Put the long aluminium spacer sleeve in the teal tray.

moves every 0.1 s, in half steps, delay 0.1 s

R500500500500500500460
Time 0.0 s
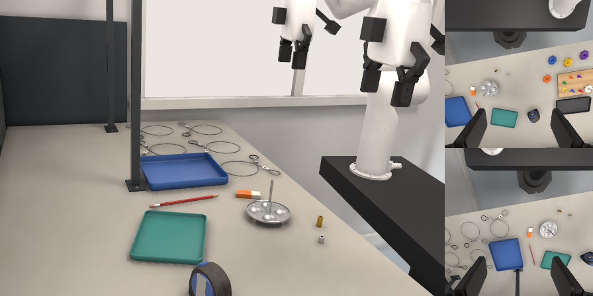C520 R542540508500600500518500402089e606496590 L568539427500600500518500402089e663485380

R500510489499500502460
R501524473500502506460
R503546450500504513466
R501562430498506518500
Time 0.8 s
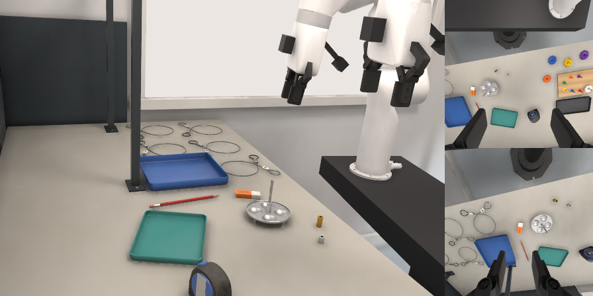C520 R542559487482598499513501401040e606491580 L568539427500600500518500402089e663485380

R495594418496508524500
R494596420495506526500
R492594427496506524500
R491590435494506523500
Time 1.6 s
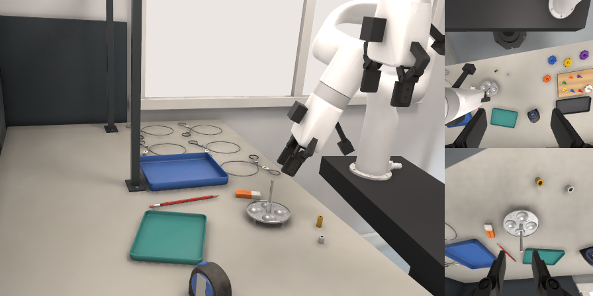C520 R540588465459591499504501400040e615485544 L568539427500600500518500402089e663485380

hold
hold
hold
R492516497
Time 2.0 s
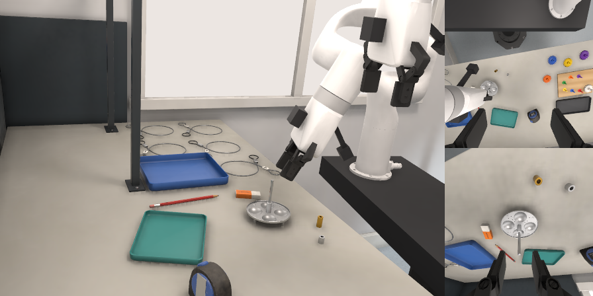C520 R539589464458591498504500400040e616485541 L568539427500600500518500402089e663485380

R485532499
R477556498
R473564499
R474574501
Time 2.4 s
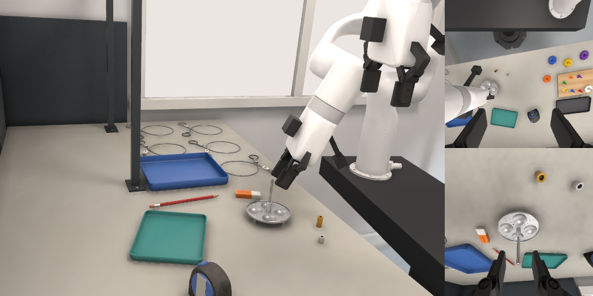C520 R536596464458591499504500400040e618487534 L568539427500600500518500402089e663485380

R481570500
R487558500
R494542500
R496520501
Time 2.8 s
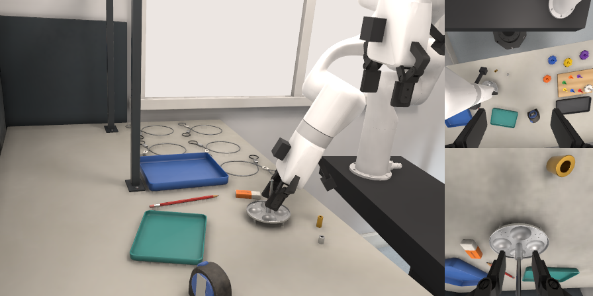C520 R533609463458591499504501400040e618492520 L568539427500600500518500402089e663485380

hold
R501500498
R500500500500500500460
hold
hold
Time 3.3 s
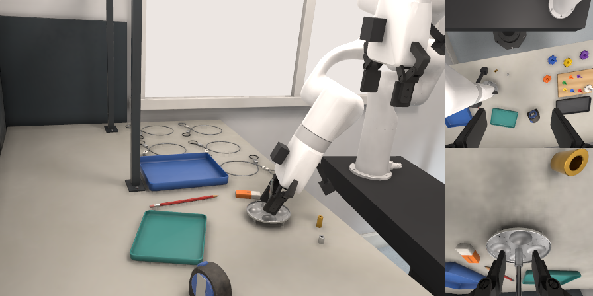C520 R533610463458591498504500400040e617493518 L568539427500600500518500402089e663485380

hold
hold
hold
hold
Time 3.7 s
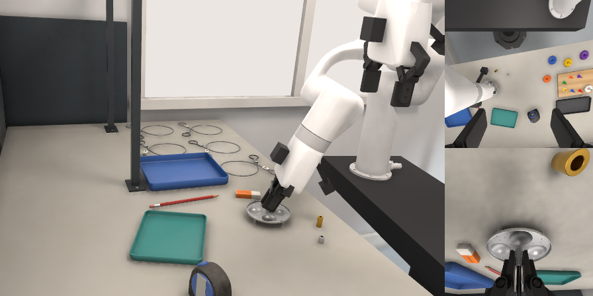C520 R533610464458591498504500400011e617493518 L568539427500600500518500402089e663485380

hold
R500484500
R500466500e511486523
R500440500
R503428499500500500500
R500420500
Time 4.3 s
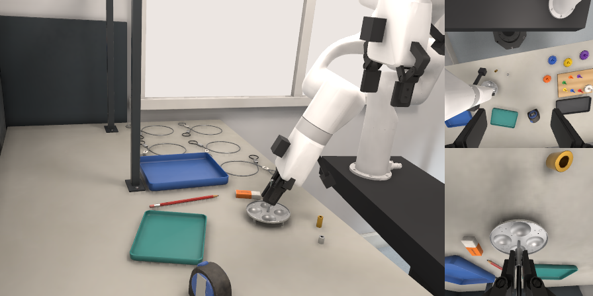C520 R533603464458591498505500400011e619489525 L568539427500600500518500402089e663485380

R500426500
R498440499
R500456500
R500476500
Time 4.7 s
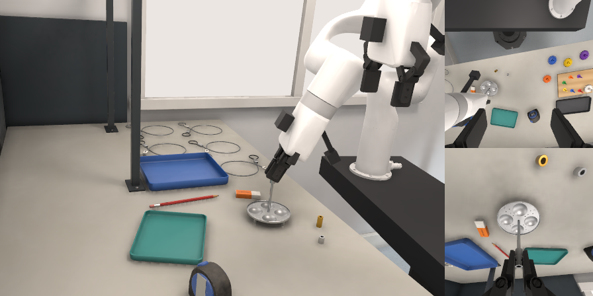C520 R533590464458591498505500400011e617486536 L568539427500600500518500402089e663485380

hold
hold
hold
hold
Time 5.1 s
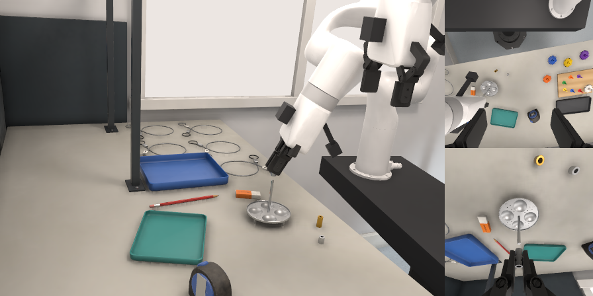C520 R533588463458591498505500400011e617486537 L568539427500600500518500402089e663485380

R481500489
R457500476
R427500459
R409500451
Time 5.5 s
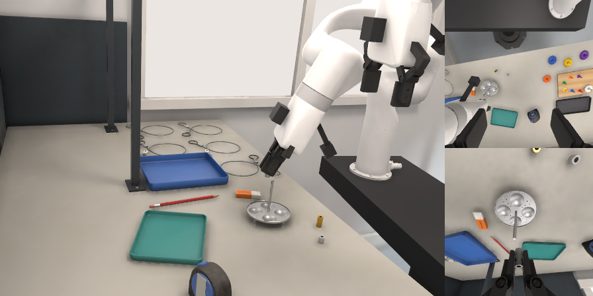C520 R526588459458591498504500400011e617489528 L568539427500600500519500402089e663485380

R395502444e468550404
R392506440e453558411
R392512440e441564422
R389518442e431570431
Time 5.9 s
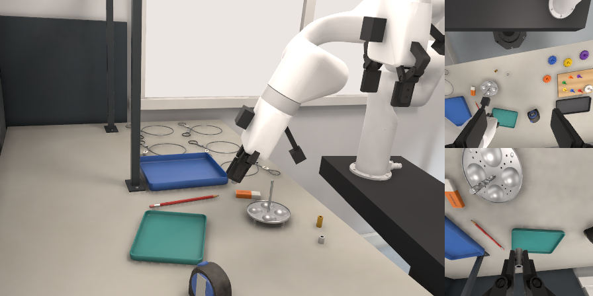C520 R508589450458591499504501400011e612496514 L568539427500600500518500402089e663485380

R393528443e423578441
R400542446e422586449
R416566455e428588458
R434586466e438586465
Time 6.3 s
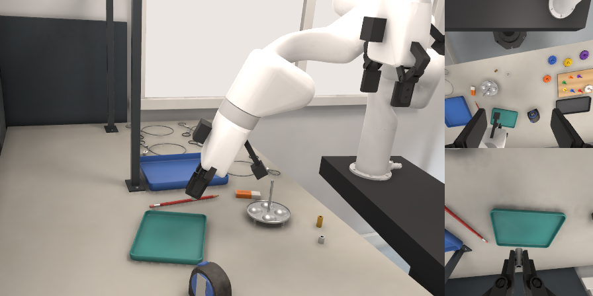C520 R487597438458591499504500400011e595516500 L568539427500600500518500402089e663485380

R461588480e457568476
R482574490e477546486
R494546494e491524490
R498532499
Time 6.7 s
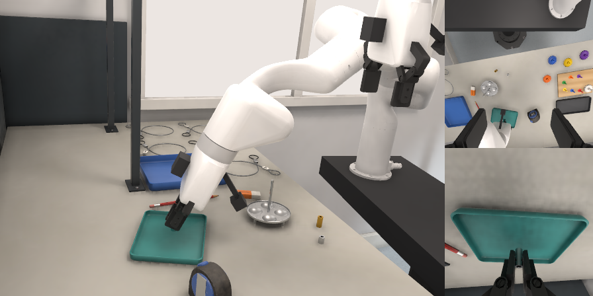C520 R482611435458591498505500400011e589526496 L568539427500600500518500402089e663485380

R499516502
hold
R500502500
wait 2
R500502500500500500529
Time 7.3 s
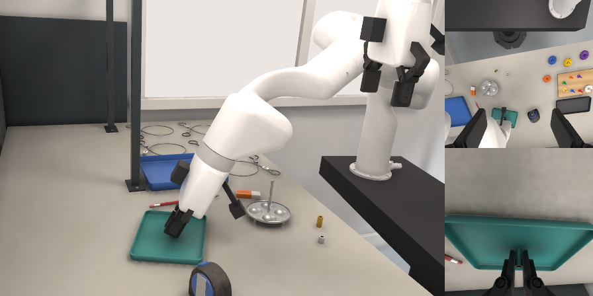C520 R482613435458591498505500400011e588527496 L568539427500600500518500402089e663485380

hold
hold
hold
R500498500
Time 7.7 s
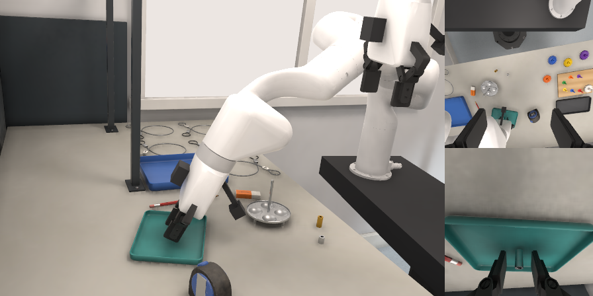C520 R482613436458591498505500400040e588527496 L568539427500600500518500402089e663485380

hold
R500490500500500500540
R500474500500500500540
R500448500500500500540
